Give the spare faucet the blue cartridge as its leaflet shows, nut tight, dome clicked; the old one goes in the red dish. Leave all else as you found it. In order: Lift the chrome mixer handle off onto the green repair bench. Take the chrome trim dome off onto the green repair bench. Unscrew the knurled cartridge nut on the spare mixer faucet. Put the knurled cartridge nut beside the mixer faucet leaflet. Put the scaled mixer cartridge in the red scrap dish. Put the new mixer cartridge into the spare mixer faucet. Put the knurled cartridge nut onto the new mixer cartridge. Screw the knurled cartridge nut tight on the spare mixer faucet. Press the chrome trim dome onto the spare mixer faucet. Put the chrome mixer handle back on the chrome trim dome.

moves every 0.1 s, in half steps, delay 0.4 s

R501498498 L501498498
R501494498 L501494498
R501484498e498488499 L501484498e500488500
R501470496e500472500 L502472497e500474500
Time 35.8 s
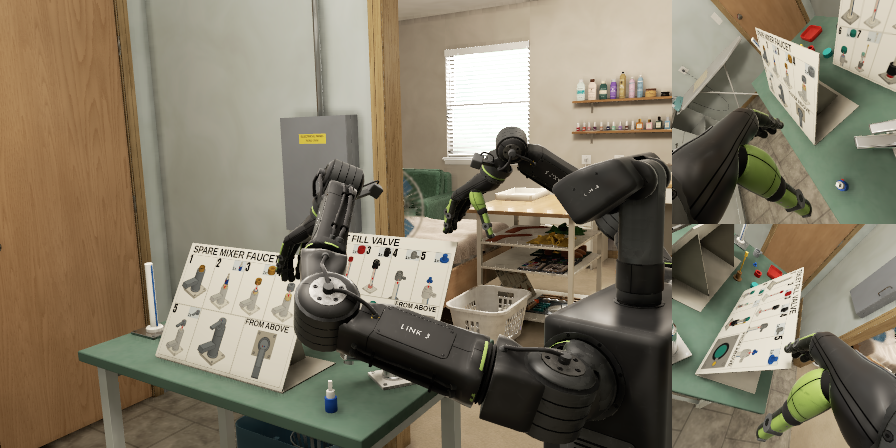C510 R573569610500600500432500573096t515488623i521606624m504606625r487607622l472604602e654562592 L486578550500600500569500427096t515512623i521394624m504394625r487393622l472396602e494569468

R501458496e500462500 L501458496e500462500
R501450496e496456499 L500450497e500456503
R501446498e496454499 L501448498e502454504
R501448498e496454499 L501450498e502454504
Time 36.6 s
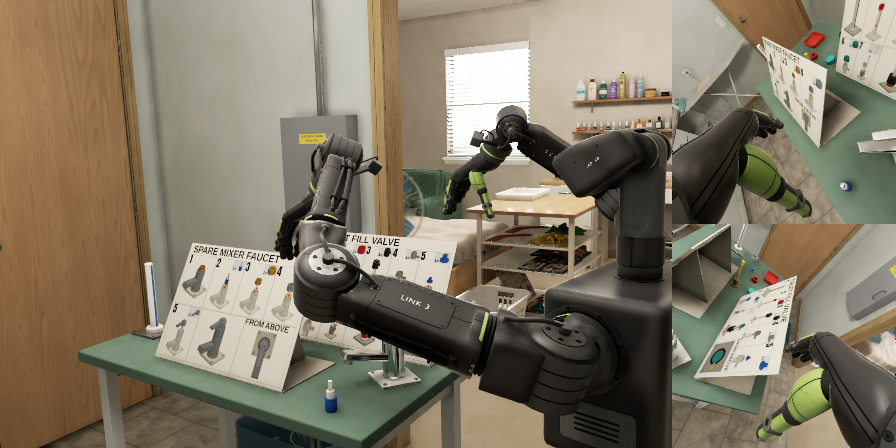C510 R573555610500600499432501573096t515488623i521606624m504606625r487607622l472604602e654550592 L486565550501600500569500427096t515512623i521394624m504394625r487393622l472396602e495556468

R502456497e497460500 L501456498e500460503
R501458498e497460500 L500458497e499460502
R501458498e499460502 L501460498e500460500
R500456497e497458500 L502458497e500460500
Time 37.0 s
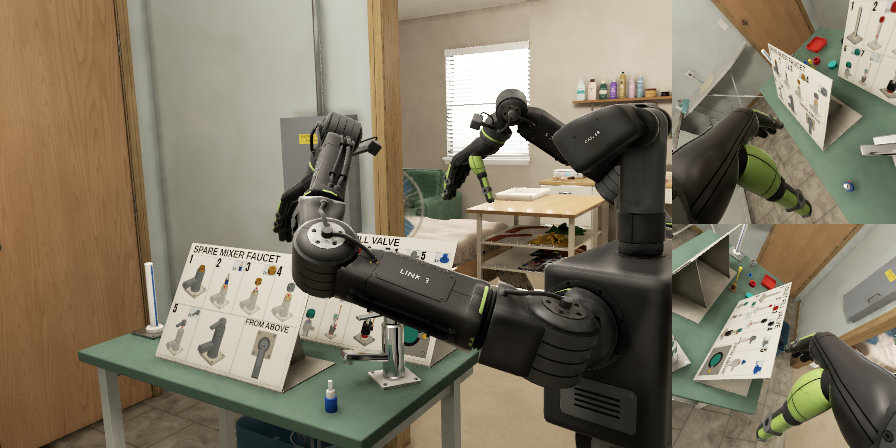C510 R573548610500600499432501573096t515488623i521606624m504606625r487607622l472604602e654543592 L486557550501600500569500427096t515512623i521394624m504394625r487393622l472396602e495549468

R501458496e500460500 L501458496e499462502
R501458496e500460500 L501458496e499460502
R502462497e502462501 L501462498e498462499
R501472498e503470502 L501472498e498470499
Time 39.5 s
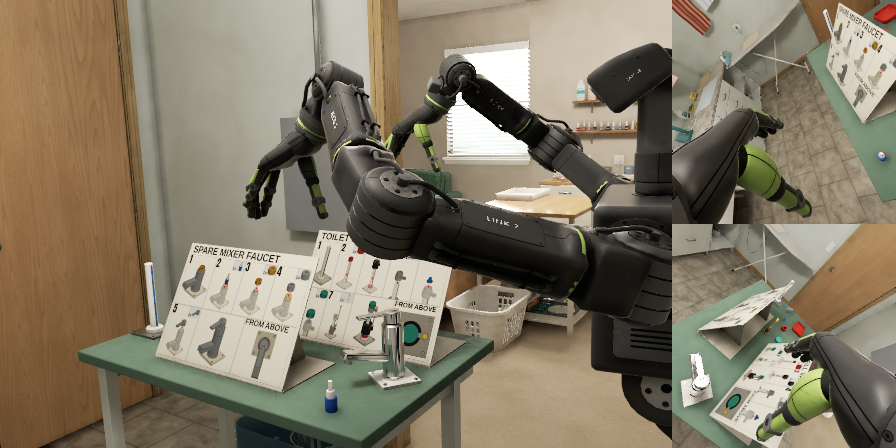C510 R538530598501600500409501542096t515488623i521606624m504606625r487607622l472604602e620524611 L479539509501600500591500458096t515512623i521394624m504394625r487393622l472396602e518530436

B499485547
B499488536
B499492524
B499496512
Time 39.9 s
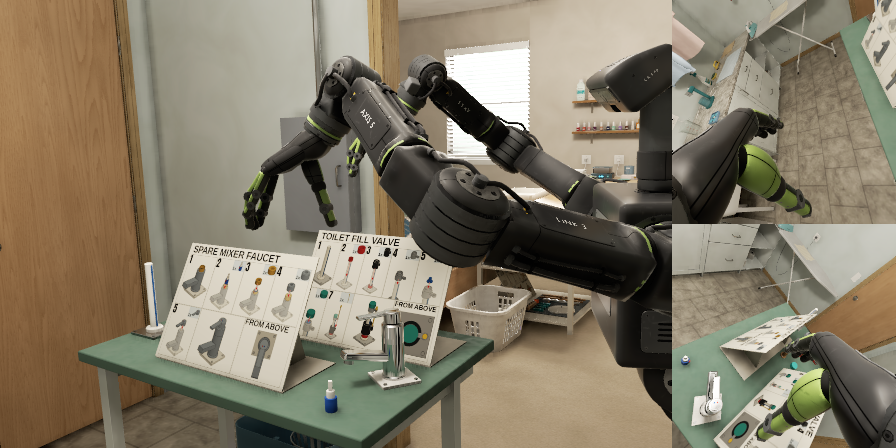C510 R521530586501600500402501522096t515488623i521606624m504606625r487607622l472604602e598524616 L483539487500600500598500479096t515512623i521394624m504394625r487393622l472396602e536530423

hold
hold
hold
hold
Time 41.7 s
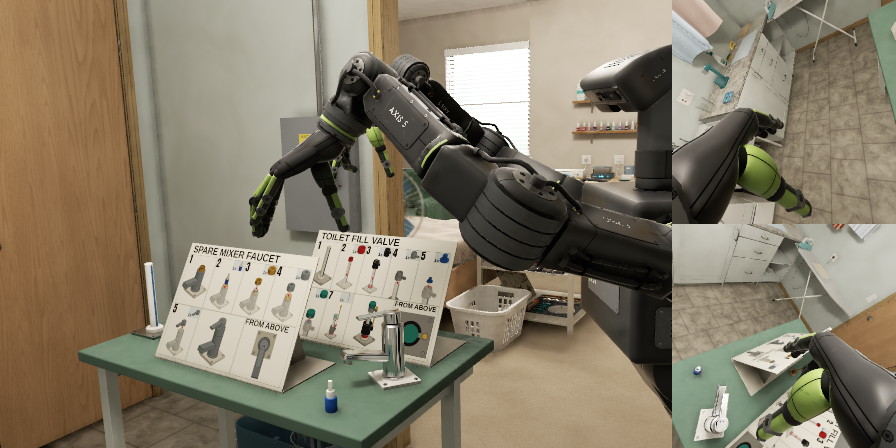C510 R513530577501600500401501510096t515488623i523605624m505606625r488551602l476559604e586524617 L486539475500600500600500490096t515512623i521394624m504394625r487393622l472396602e547530418

R506494499500514500500t500512501i500485501m500488500l501500497
R512488501500534500500t500511501
R523498502500556500500t500513501i501489500m500488500
R533520501500572500500t500511500m500489500e511466488
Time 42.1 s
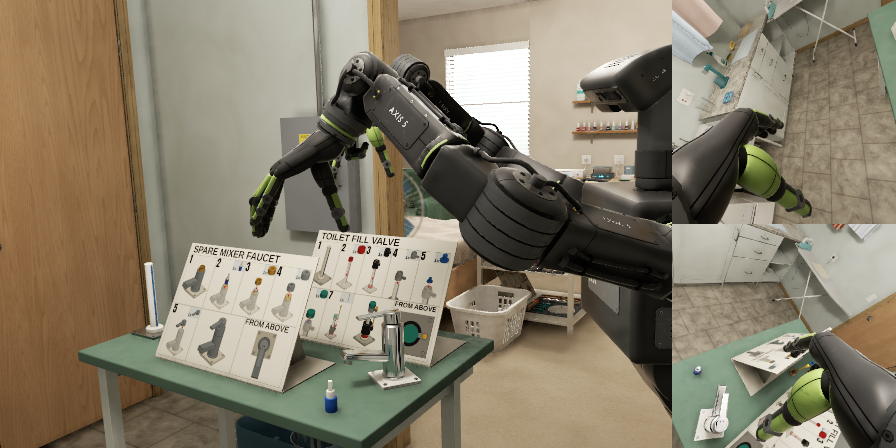C510 R513530577501600500401501510096t515488623i523605624m506606625r490540568l478539562e586524617 L486539475500600500600500490096t515512623i521394624m504394625r487393622l472396602e547530418

R538552502502580501500t500505500i500496500m500495500e526458491
R538584505500580500500t500504500i500496500m500495500e526460491
R534608504500568500500i499500500m500499500e517468490
R527618504500554500500t500512500i500497500m500494499r500501498l500501498e506476487
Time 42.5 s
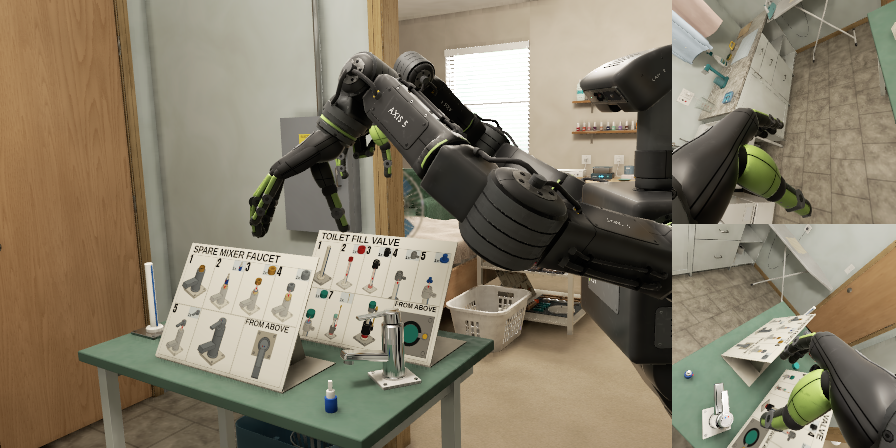C510 R516530578501600499408501540074t515502625i524590626m506592625r490540566l479539560e586521615 L486539475501600500600500490096t515512623i521394624m504394625r487393622l472396602e547530418

R519624504498542499500t500501500i500499500m500499500r500501500l500501500e489500492
R515624503498534499500e472524498
R512624501500526500500r500500501l500499501e464536499
R507622500500520500500e461540497
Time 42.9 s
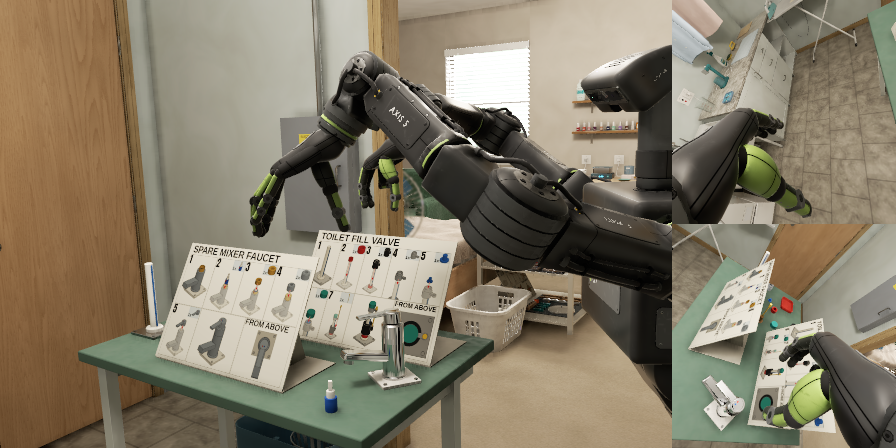C510 R523553579500600500445499584062t515510625i523587626m506585625r490540566l479539559e591512613 L487539475500600500600500490096t515512623i521394624m504394625r487393622l472396602e547530418

R506606499500514500500e463538496
R506582499500510500500e470538498
R504550498e480532501
hold
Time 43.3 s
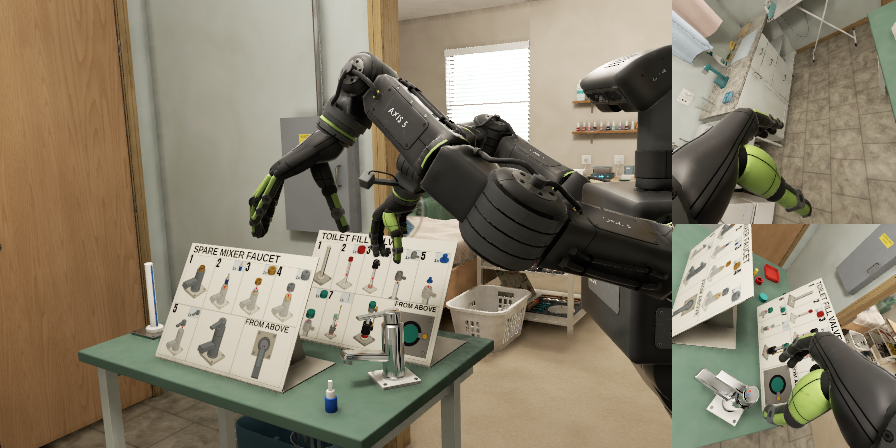C510 R525580580500600500464500593062t515508625i524585626m506585625r490540566l479539560e585518613 L486539475501600500600500490096t515512623i521394624m504394625r487393622l472396602e547530418

R503498500
hold
hold
hold
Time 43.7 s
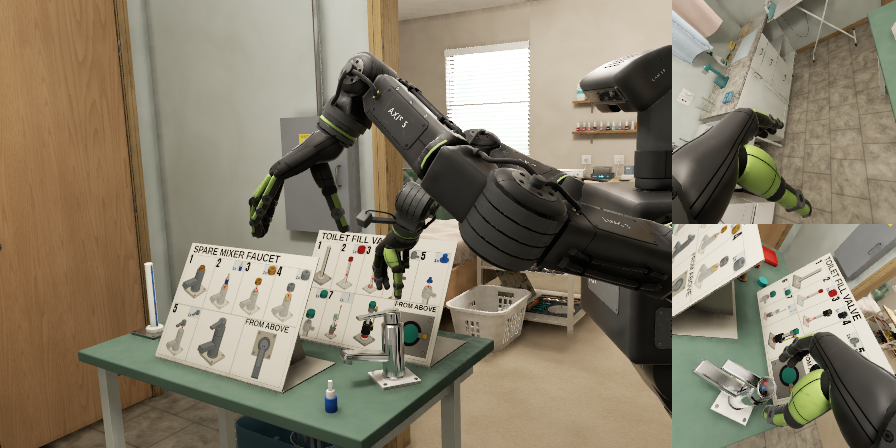C510 R525592580500600500468500595062t515508625i524585626m506585625r490540566l479539560e581524613 L486539475500600500600500490096t515512623i521394624m504394625r487393622l472396602e547530418

hold
hold
R504496498
hold
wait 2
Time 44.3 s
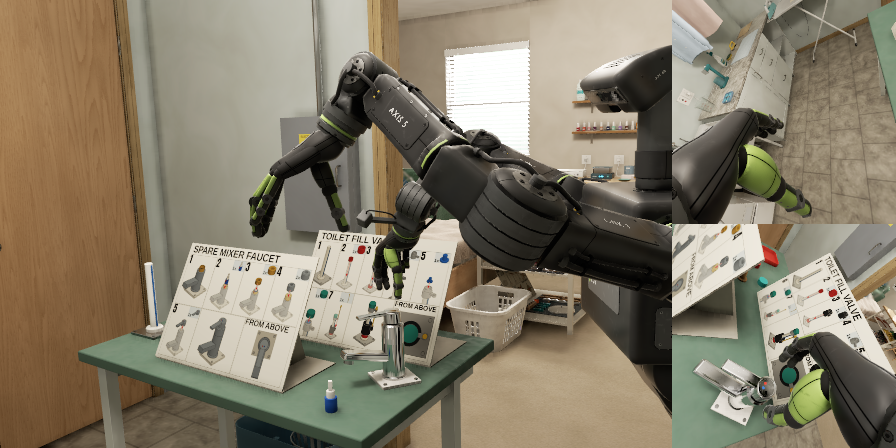C510 R526592580500600500468500595062t515508625i524585626m506585625r490540566l479539560e581524613 L486539475500600500600500490096t515512623i521394624m504394625r487393622l472396602e547530418

R503510502t500504500i500496500m500495500
R504524505
R507536505t500504500i500496500m500495500
R505540503t500500499i500500499m500499500
R503540500t500509499i500496499m500496499r500500499l500501499
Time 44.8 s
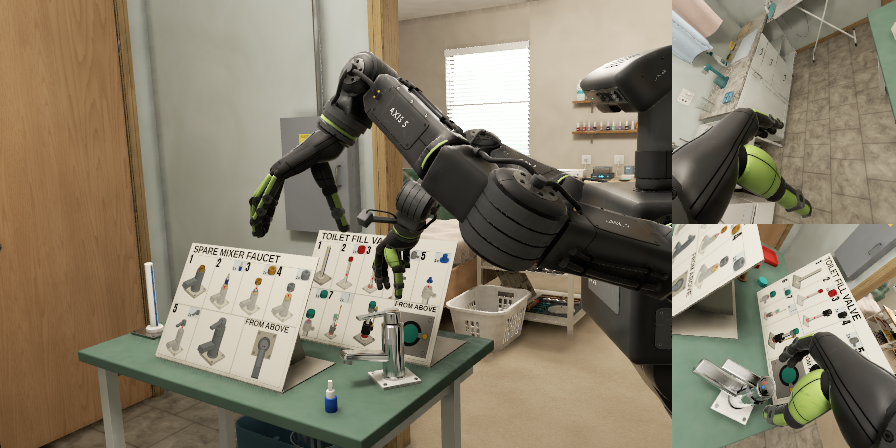C510 R526592580500600500468500595062t515508625i524585626m506585625r490540566l479539560e581524613 L486539475500600500600500490096t515512623i521394624m504394625r487393622l472396602e547530418

R501536498t500502500i500498500m500499500r499500500l500501500
R503526500t500509499i500495500m500495499r500500499l500500499
R503516500t500498500i500500501m500501500r500500501l500500501
R503506500i500501500
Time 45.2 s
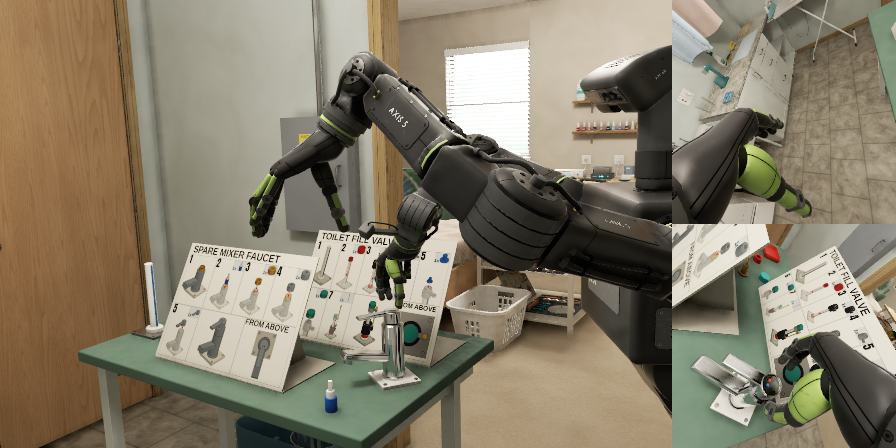C510 R526599581500600500468500595054t515512624i524581625m506580625r490540566l479539560e580527614 L486539475500600500600500490096t515512623i521394624m504394625r487393622l472396602e547530418

hold
hold
Rr500500499
Rt500505500i500495500m500496500
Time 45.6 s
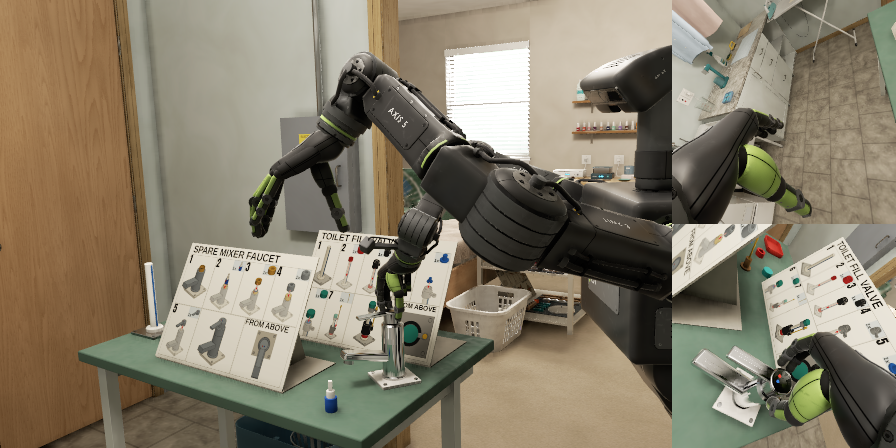C510 R526605581500600500468500595043t515519624i524577625m506577625r490540566l478539559e578530614 L486539475500600500600500490096t515512623i521394624m504394625r487393622l472396602e547530418

hold
Ri500495500m500496500
Rt500504500i500495500m500496500
Ri500496500m500496500
Rt500503500i500496500m500496500
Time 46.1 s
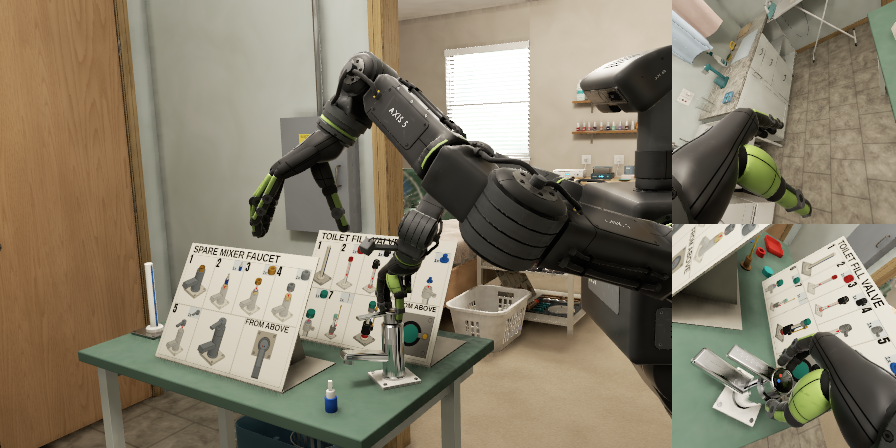C510 R526606581500600500468500595043t515518624i524575625m506576625r490540566l478539560e578531614 L486539475500600500600500490096t515512623i521394624m504394625r487393622l472396602e547530418

Rt500503500i500495500m500496500
Rt500499500i500501500m500496500
Rt499500500i500499500m500501500
Rt500509499i499495499m500498499r500500499l501500499
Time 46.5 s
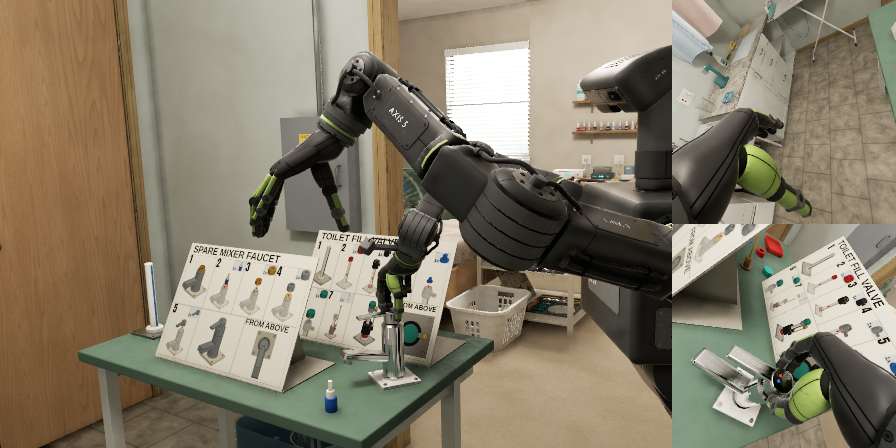C510 R526606581500600500468500595036t515521624i524571625m506572625r490540566l478539560e578531614 L486539475500600500600500490096t515512623i521394624m504394625r487393622l472396602e547530418

Rt501516497i499491498m500494498r500500497l501500497
Rt501510498i499494499m500496499
R501494498t501511498i499493499m500495499r500500497l501500497
R501470498t501514497i499492498m500494498r500500497l501500497
R493444495500492500500i499491498
R457444477500466500500t502516496i499490498m500492498r500500497l500500498
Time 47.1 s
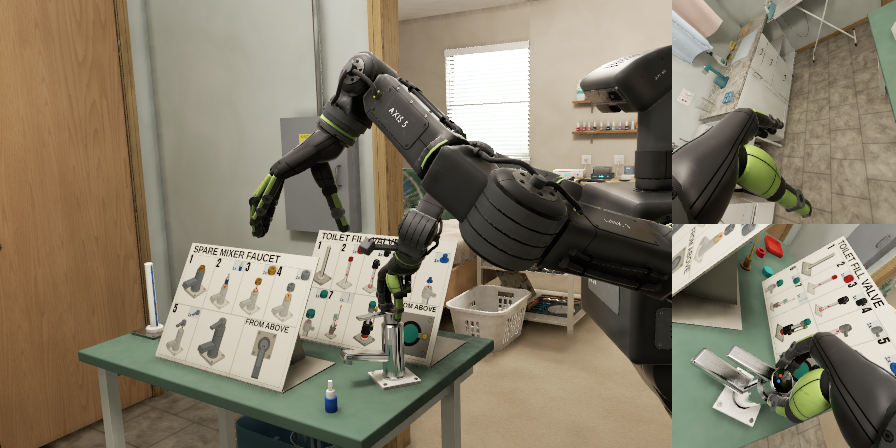C510 R526606581500600500468500595032t515523624i524570625m506569625r490540564l479539558e578531614 L486539475500600500600500490096t515512623i521394624m504394625r487393622l472396602e547530418

R417464459500442500500t502518496l500500498e481482475
R393494447500434500500t502520495i499489497m500491497r500501497l500500498
R387520445502434501500t502522494i499487497m500490497l500501498
R392548449500440503500t502523493
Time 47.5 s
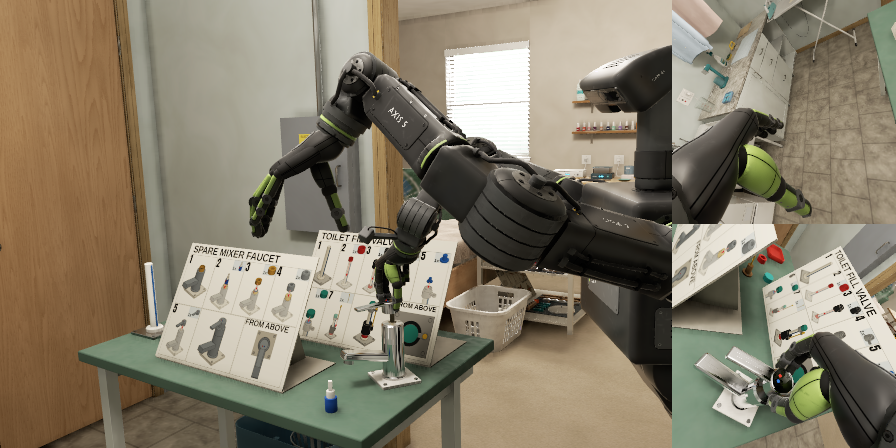C510 R522597579500600500458500591031t515523624i524569626m506569625r490540560l479540555e580527614 L487539475500600500600500490096t515512623i521394624m504394625r487393622l472396602e547530418

R401568453500444503500r499501499l500501499
R420590461499450502500i498487496r499501499l500501499
R440604470499458502500
R462612481500468503500
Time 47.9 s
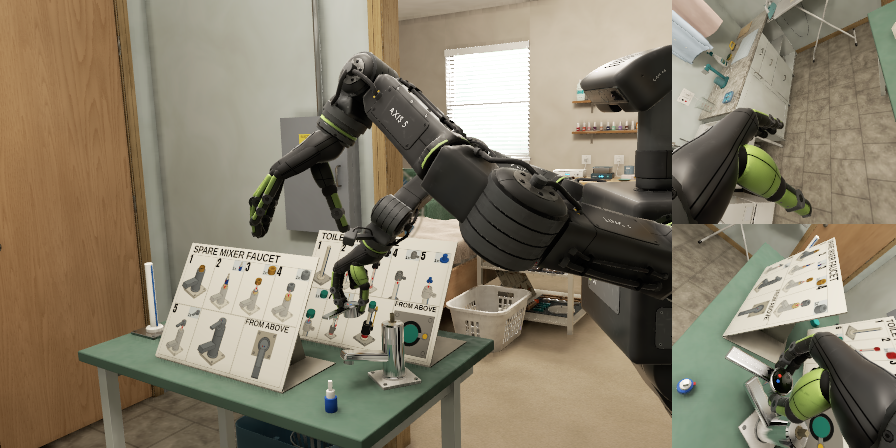C510 R502599569501600500425500566031t515523624i524569626m506568625r491541558l479540552e573528608 L486539475500600500600500490096t515512623i521394624m504394625r487393622l472396602e547530418

R481608489499478504500t503522494m500490496r500502499
R495586494498488503500
R503564500
R503540500
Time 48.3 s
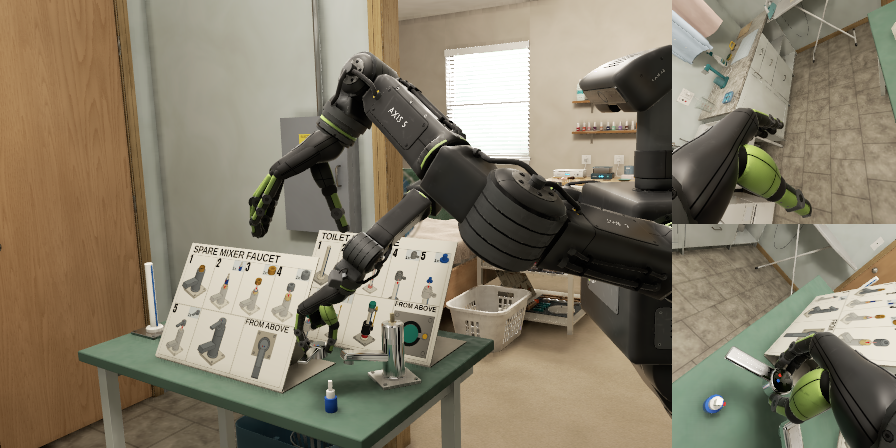C510 R484622561501600501406501535030t515524624i525569626m506568625r490542557l478541551e562543600 L486539475500600500600500490096t515512623i521394624m504394625r487393622l472396602e547530418

R503526500500500500500e492514487
hold
hold
R504498501
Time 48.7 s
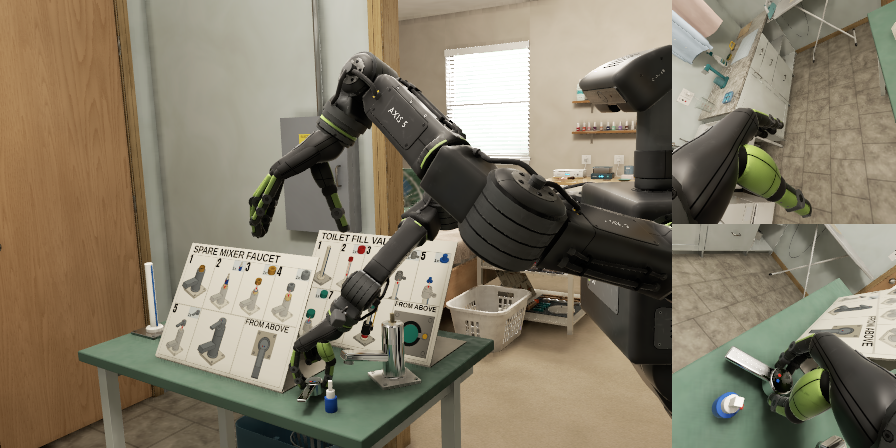C510 R483636561500600500405500530030t515523624i525569625m506568625r490543556l478541551e560551598 L486539475500600500600500490096t515512623i521394624m504394625r487393622l472396602e547530418

hold
Rt502517496i498490498m500493498
Rt501506499i499497499m500498499
Rt500499500i500501500m500501500
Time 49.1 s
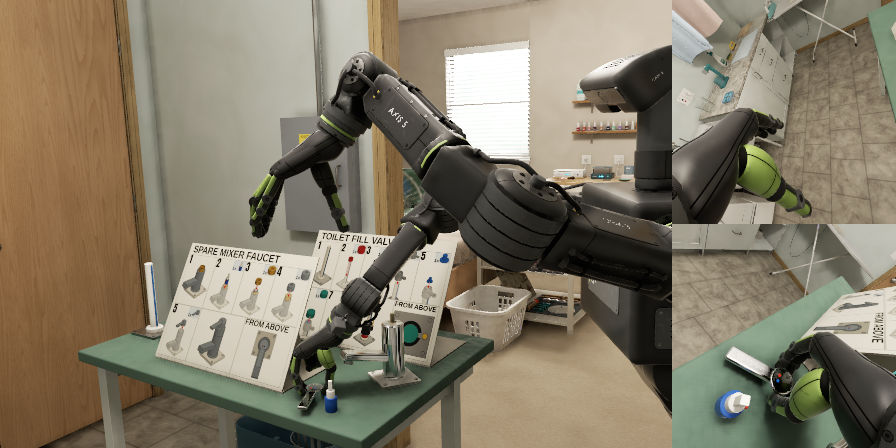C510 R483639561500600500404500529030t515523624i525569625m506568625r490543556l478541551e560553597 L486539475500600500600500490096t515512623i521394624m504394625r487393622l472396602e547530418

Rt500497500i500503500m500503500
Rt500495500i500505500m500505500
Rt500487500i500515500m500515500r500498503l500499502
Rt500489500i499512500m500513500r500499503l500498505
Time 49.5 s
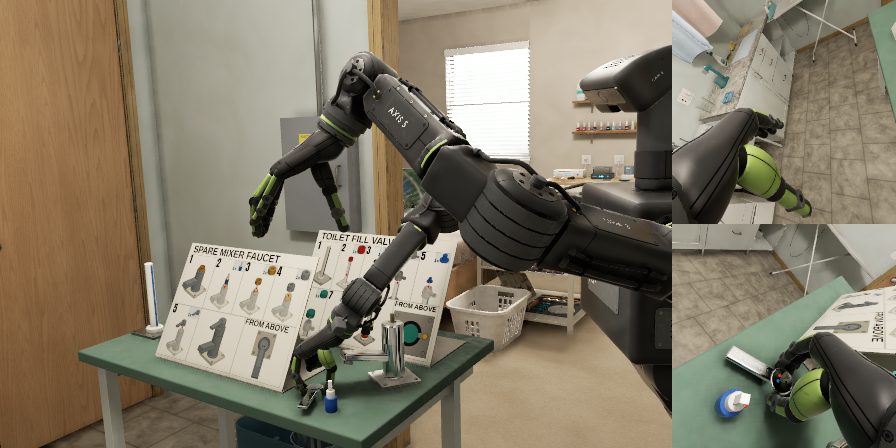C510 R483639561500600500404500530033t515522624i525570626m506569625r490543556l478541551e560553597 L486539475500600500600500490096t515512623i521394624m504394625r487393622l472396602e547530418

Rt500494500i499507500m500508500r500498506l500499504
Rr500499504
Rl501500502
Rr500500502
